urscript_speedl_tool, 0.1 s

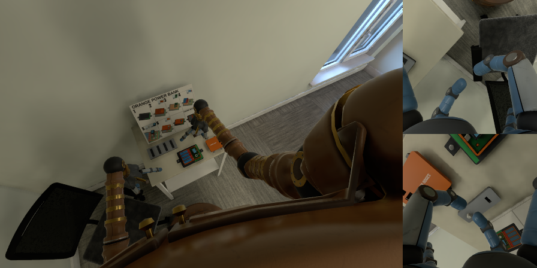R 0 1020 579, 1 100 0, -45 1 89, 23, tips 0 -21 163, 146 0 158, 0 21 163, -146 0 157. L -368 978 231, 0 100 0, 45 0 -89, 26, tips 0 23 163, 146 0 157, 0 -23 163, -146 0 158. Base. Camera 1086, 0 87 49, 100 0 0

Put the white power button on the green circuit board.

speedl(in_tool([-0.128, 0.120, 0.054, 0.00, 0.00, 0.00]), a=5) # right
rq_move(225) # right
set_thumb([0.000, 0.000, 0.000]) # right
set_index([0.000, 0.000, 0.000]) # right
set_middle([0.000, 0.000, 0.000]) # right
set_ring([0.000, 0.000, 0.000]) # right
speedl(in_tool([0.000, 0.000, 0.000, 0.00, 0.00, 0.00]), a=5) # left
rq_move(221) # left
set_thumb([0.000, 0.000, 0.000]) # left
set_index([0.000, 0.000, 0.000]) # left
set_middle([0.000, 0.000, 0.000]) # left
set_ring([0.000, 0.000, 0.000]) # left
set_base([0.000, 0.000, 0.00])
